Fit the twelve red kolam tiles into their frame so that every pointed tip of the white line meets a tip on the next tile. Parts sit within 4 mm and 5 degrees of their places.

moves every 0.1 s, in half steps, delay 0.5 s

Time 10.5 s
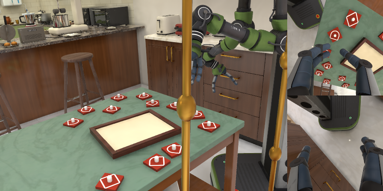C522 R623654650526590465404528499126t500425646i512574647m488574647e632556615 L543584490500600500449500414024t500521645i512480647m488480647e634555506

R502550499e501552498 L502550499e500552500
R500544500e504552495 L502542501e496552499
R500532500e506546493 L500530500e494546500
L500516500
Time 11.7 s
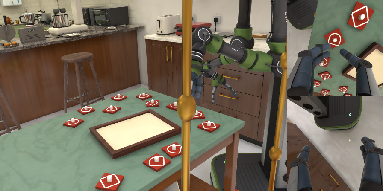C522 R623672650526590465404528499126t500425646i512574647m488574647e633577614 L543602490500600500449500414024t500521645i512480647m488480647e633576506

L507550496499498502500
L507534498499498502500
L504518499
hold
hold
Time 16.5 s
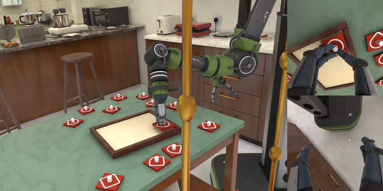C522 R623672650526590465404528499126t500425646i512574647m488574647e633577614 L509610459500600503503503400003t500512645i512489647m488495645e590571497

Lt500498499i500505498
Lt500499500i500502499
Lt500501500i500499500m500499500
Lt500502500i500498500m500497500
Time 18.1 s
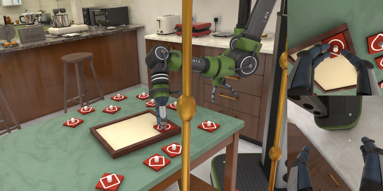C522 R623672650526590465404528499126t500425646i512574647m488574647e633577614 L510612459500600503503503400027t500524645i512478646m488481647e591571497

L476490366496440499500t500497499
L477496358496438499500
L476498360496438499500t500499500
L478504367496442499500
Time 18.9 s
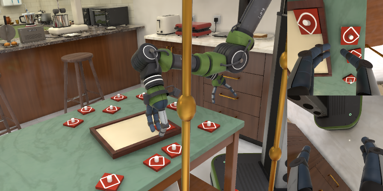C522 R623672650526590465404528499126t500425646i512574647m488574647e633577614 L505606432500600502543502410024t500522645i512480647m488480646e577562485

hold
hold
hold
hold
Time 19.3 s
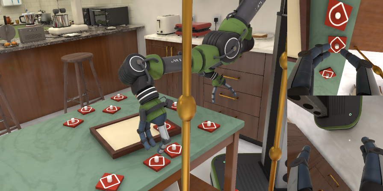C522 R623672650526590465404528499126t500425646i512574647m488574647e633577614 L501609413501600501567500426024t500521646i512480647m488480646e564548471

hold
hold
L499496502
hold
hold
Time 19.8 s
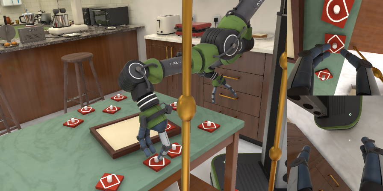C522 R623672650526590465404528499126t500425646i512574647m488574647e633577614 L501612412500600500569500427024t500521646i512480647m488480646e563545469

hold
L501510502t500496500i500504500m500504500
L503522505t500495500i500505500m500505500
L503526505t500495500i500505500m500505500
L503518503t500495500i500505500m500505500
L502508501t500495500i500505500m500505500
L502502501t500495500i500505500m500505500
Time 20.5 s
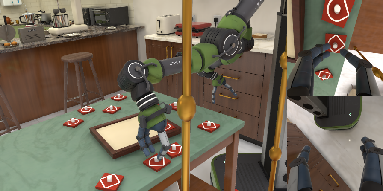C522 R623672650526590465404528499126t500425646i512574647m488574647e633577614 L501612412500600500569500427024t500521646i512480647m488480647e562545469

Lt500495500i500505500m500505500
Lt500500499i500500499m500505500
Lt500501499i500500499m500505500
Lt500497499i500503499m500501500
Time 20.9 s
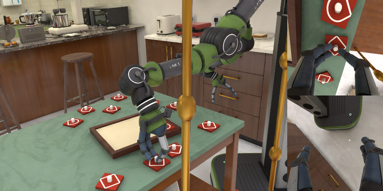C522 R623672650526590465404528499126t500425646i512574647m488574647e633577614 L501615412500600501569500427013t500516646i512486647m488486647e562545469

Lt500493498i500506498m500502498
L503494503t500493498
L503478503
L503458505498502499500i500507498
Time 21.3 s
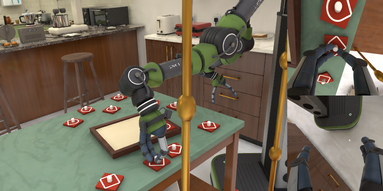C522 R623672650526590465404528499126t500425646i512574647m488574647e633577614 L501616412500600500569500427006t500512646i512488647m488492647e562544469

L502436523498518501500
L503426549500538500500
L505438585500564500500
L506456610500586500500
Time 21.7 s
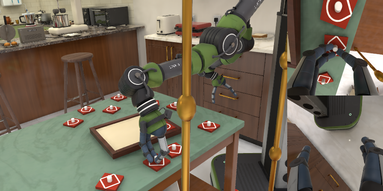C522 R623672650526590465404528499126t500425646i512574647m488574647e633577614 L501616412500600500569500427003t500511645i512488647m488495645e562545469

L506480629500602500500
L507492635500608500500
L506498637500610500500
L507498635500608500500
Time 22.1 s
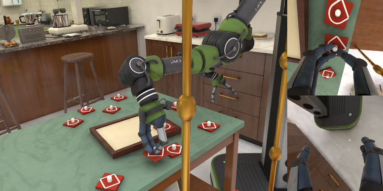C522 R623672650526590465404528499126t500425646i512574647m488574647e633577614 L501608415500600500562500422002t500511645i512488647m488495645e565550472

L507498635500608500500
L505500633500608500500
L506508624500602500500
L505518612500590500500
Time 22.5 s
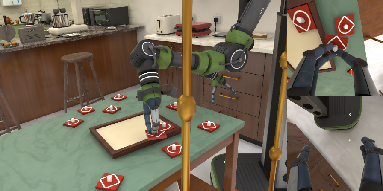C522 R623672650526590465404528499126t500425646i512574647m488574647e633577614 L501602435500600500513500401002t500511645i512488647m488495645e577563486

L504528580502566501500
L504532549502540501500
L502526521502518501500
hold
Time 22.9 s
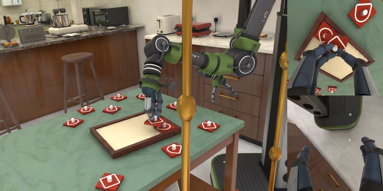C522 R623672650526590465404528499126t500425646i512574647m488574647e633577614 L502602458500600499452500412002t500511645i512488647m488495645e590570496

hold
L502500501502500501500
hold
hold
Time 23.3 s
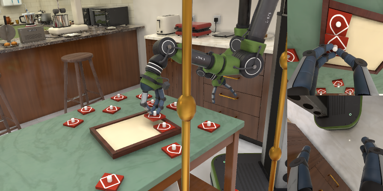C522 R623672650526590465404528499126t500425646i512574647m488574647e633577614 L503607473500600499419500442002t500511645i512488647m488495645e599573501

hold
hold
hold
L502500499
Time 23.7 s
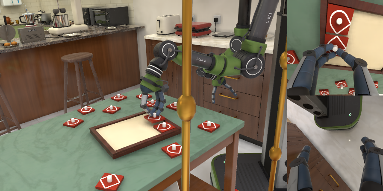C522 R623672650526590465404528499126t500425646i512574647m488574647e633577614 L502608474500600500418500443002t500511645i512488647m488495645e599574501

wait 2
L501502496501502496500t500496499i500508497
L499504496503504490500
L499510496
L499514498
L502516499
L506512500
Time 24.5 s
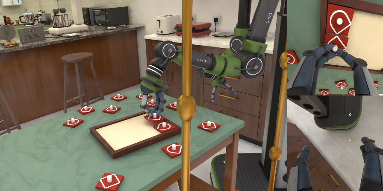C522 R623672650526590465404528499126t500425646i512574647m488574647e633577614 L503608474500600500418500443002t500511645i512488647m488495645e599574501

L508510500
hold
L507508498
hold
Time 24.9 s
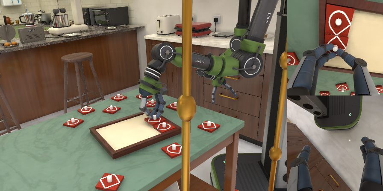C522 R623672650526590465404528499126t500425646i512574647m488574647e633577614 L502610473505600501417504445002t500511646i512488647m488495645e597573500

hold
L505502497
L506496495
L504490495
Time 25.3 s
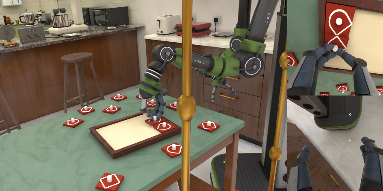C522 R623672650526590465404528499126t500425646i512574647m488574647e633577614 L502611474504600501417504445002t500511646i512488647m488495645e597573500

L504486495
L502486499
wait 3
L499494502503500503500
L497490503506502508500
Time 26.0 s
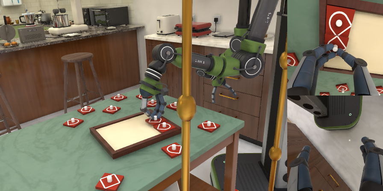C522 R623672650526590465404528499126t500425646i512574647m488574647e633577614 L503610473504600501417504445002t500511646i512488647m488495645e597573500

L497492503
L499500502
L499508502501500502500
L502514501
L504514499
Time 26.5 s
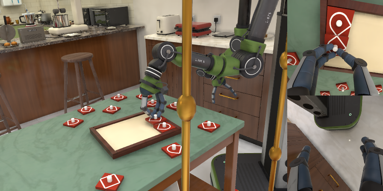C522 R623672650526590465404528499126t500425646i512574647m488574647e633577614 L503609473504600502417504445002t500511646i512488647m488495645e597573500

L507512498
L506510500
L504508499
hold
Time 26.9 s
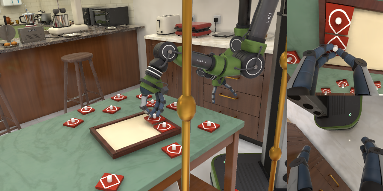C522 R623672650526590465404528499126t500425646i512574647m488574647e633577614 L502609474501600504416503445002t500511646i512488647m488495645e598573500

hold
hold
Lt500498499i500503499
Lt500500501i500501500
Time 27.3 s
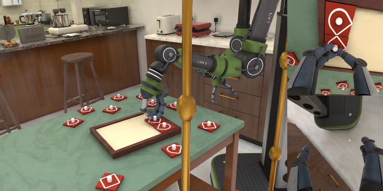C522 R623672650526590465404528499126t500425646i512574647m488574647e633577614 L503611474501600504416503445002t500511646i512488647m488495645e599574500

Lt500502500i500499500m500498500
Lt500503500i500497500m500497500
Lt500504499i500496499m500495500
Lt500509500i500492500m500490501
Lt500510500i500494500m500489501
Lt500509500i500497500m500491501
Lt500507500
Lm500497501
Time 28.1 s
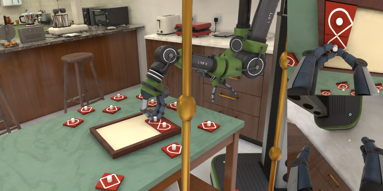C522 R623672650526590465404528499126t500425646i512574647m488574647e633577614 L503612474501600504416503445005t500512646i512486647m488494645e599574500

L502490501
L503472505t500500501
L502460523t500498500
L502460557499502502500t500496500
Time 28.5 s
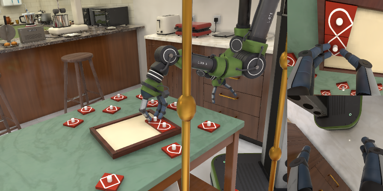C522 R623672650526590465404528499126t500425646i512574647m488574647e633577614 L503612474501600504416503445023t500522645i512480647m488483646e600574500

L500472592498502501500
L501484617498504501500
L499492627
L500496631498504499500
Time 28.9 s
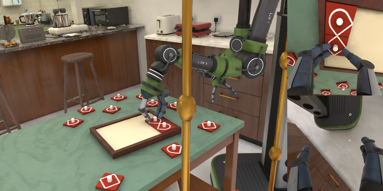C522 R623672650526590465404528499126t500425646i512574647m488574647e633577614 L503610474500600504416503445028t500525646i512480647m488480647e599574500

L500500631498504499500
L501500632498504499500
L501504627
L500512616498502499500
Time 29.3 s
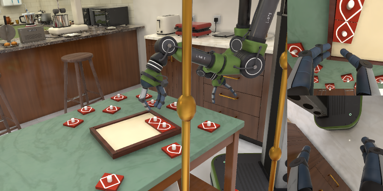C522 R623672650526590465404528499126t500425646i512574647m488574647e633577614 L503605486500600503416501446024t500522645i512480647m488480647e600574503

L500524592498502499500
L500534558
L502532528
L502520509
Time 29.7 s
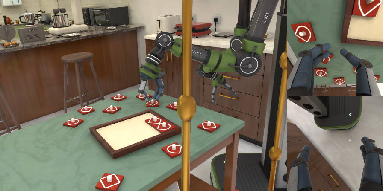C522 R623672650526590465404528499126t500425646i512574647m488574647e633577614 L502605508500600501415501448024t500521645i512480647m488480647e600574508

hold
hold
hold
L500514500t500496500i500505500m500504500
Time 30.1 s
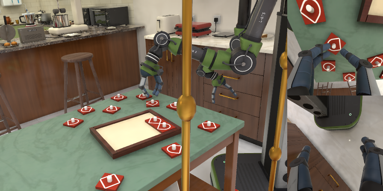C522 R623672650526590465404528499126t500425646i512574647m488574647e633577614 L502609525500600500414500449024t500521645i512480647m488480647e598573512

L500528500501500502500t500495500m500505500
L500530500t500495500i500505500m500505500
L502522499t500495500i500506500m500505500
L502510499t500495500i500506500m500505500
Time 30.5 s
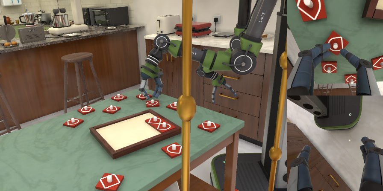C522 R623672650526590465404528499126t500425646i512574647m488574647e633577614 L502611527500600500414500449024t500521645i512480647m488480647e598573512

Lt500495500i500506500m500505500
Lt500495500i500506500m500505500
Lt500501500i500501500m500505500
Li500500499m500505500
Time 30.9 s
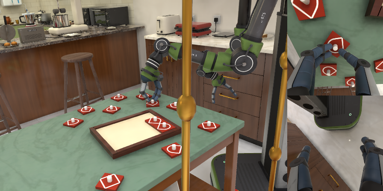C522 R623672650526590465404528499126t500425646i512574647m488574647e633577614 L502615527499600500414500449013t500516645i512486647m488486647e599574512

Lt500496498i500504498m500501499
Lt500492497i500506498m500502498
L502498499
L502480499t500494498
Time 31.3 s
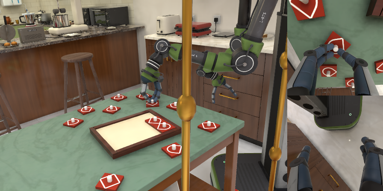C522 R623672650526590465404528499126t500425646i512574647m488574647e633577614 L502616527499600500414499449006t500513646i512489648m488491647e599574512

L502458494
L497434474500490500500i500508498
L490424447500480500500
L483438414500464500500
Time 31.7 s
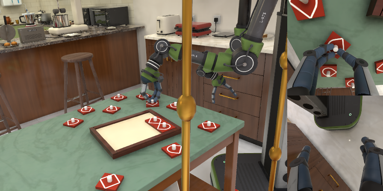C522 R623672650526590465404528499126t500425646i512574647m488574647e633577614 L502616527499600500414500449004t500512645i512489647m488494645e599574512

L478460388501452498500
L477482371501446498500
L477494364500444500500
L479506371500446500500
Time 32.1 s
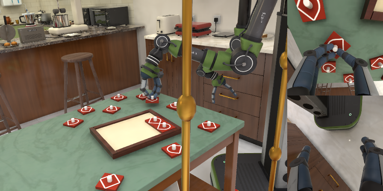C522 R623672650526590465404528499126t500425646i512574647m488574647e633577614 L502609525499600500415500447003t500511645i512488648m488495645e599573512

L482516382498450499500
L487526415498464499500
L492532448498478499500
L497526476
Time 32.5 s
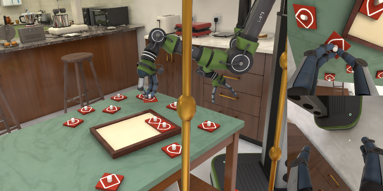C522 R623672650526590465404528499126t500425646i512574647m488574647e633577614 L498602506500600501432501426002t500511645i512489648m488495645e593572510

hold
hold
hold
L503500497507496498500
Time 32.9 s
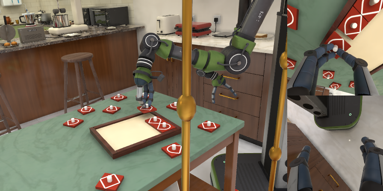C522 R623672650526590465404528499126t500425646i512574647m488574647e633577614 L495606488500600501454501411002t500511645i512489648m488495645e587570505

L501502496512494493500
L500508494512494493500
L499512498t500496499i500508496
L502514501
L506512502
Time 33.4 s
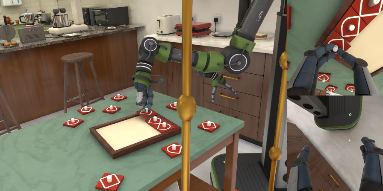C522 R623672650526590465404528499126t500425646i512574647m488574647e633577614 L494608486500600501457501410002t500511645i512489648m488495645e587570504

L506508502
L504506501
L502504501
hold
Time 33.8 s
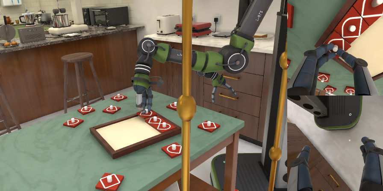C522 R623672650526590465404528499126t500425646i512574647m488574647e633577614 L494610486503600507459507409003t500511645i512489648m488495645e584569503

hold
L502504499502498501500
L501506498502496501500
hold
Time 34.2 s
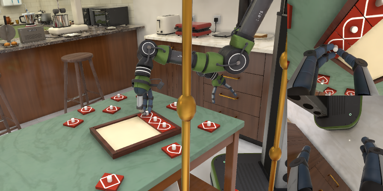C522 R623672650526590465404528499126t500425646i512574647m488574647e633577614 L495611486503600507459507409003t500512646i512489647m488495645e585569503

L502506499
hold
hold
L502504501t500499500i500504499
Lt500501500i500501500
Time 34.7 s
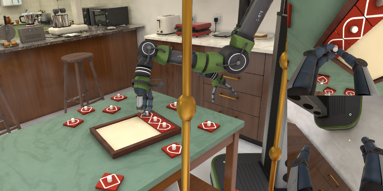C522 R623672650526590465404528499126t500425646i512574647m488574647e633577614 L494612486503600507460508408003t500511645i512489647m488495645e585569503

L502504501501500498500t500502500i500499500m500498500
Lt500503500i500497500m500497500
Lt500505500i500496499m500495500
Lt500510501i500492499m500490501
Lt500512501m500489501
Lt500513502i500496500m500491501
Lt500511502m500495501
Lt500509502
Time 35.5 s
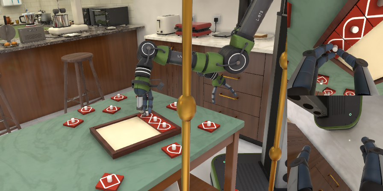C522 R623672650526590465404528499126t500425646i512574647m488574647e633577614 L494612486503600507461508408004t500511644i512487648m488493645e585569503

L502494499t500508502
L506476500m500499500
L521464514500502500500
L547462539498506501500t500497500
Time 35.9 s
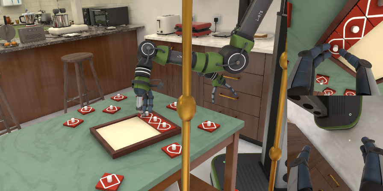C522 R623672650526590465404528499126t500425646i512574647m488574647e633577614 L494612486503600507461508408021t500519644i512480647m488483646e585569503

L573472563495510503500t500494500
L593482581495512503500t500494499
L600492587495512503500
L601498590495512503500
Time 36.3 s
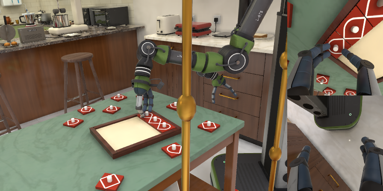C522 R623672650526590465404528499126t500425646i512574647m488574647e633577614 L494611486503600507461508408030t500527646i512479647m488481647e585569503

L598506585494512500500t500499500
L592514579496512501500
L573524563496510501500
L548534541
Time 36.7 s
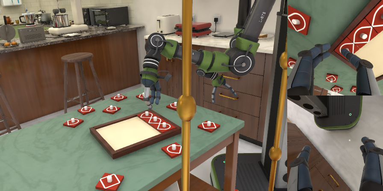C522 R623672650526590465404528499126t500425646i512574647m488574647e633577614 L506606496502600504456505410026t500522646i512479647m488480646e598573507

L525532520
L510522507
hold
hold
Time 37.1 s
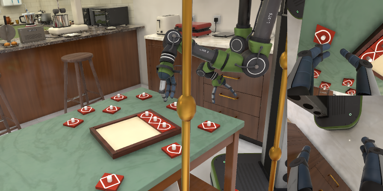C522 R623672650526590465404528499126t500425646i512574647m488574647e633577614 L521606509501600501450501413024t500521645i512479647m488480646e610576508

hold
hold
L501512498t500495500i500505500m500505500
L501524498
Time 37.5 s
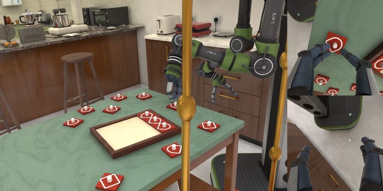C522 R623672650526590465404528499126t500425646i512574647m488574647e633577614 L527611515500600500448500414024t500521645i512479647m488480646e616576507

L501528498t500495500i500506500
L502520499t500495500i500506500m500505500
Lt500495500i500506500m500505500
Lt500495500i500506500m500505500
Lt500497500i500503500m500505500
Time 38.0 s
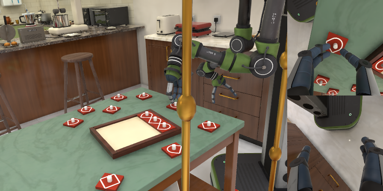C522 R623672650526590465404528499126t500425646i512574647m488574647e633577614 L527613515500600500448500414020t500519645i512482647m488482647e617576507

Lt500500499i500501499m500505500
Lt500500499m500505500
Lt500498499i500503499m500501500
Lt500494499i500505499m500501499
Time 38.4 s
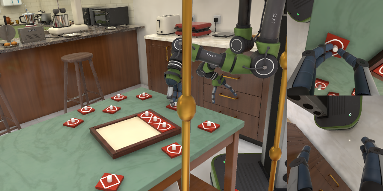C522 R623672650526590465404528499126t500425646i512574647m488574647e633577614 L527616515501600500448500414008t500513646i512488647m488488647e617577507

L500496500t500493498i500506498m500501498
L500478500t500494498
L499456496502502501500i500506498
L489432474
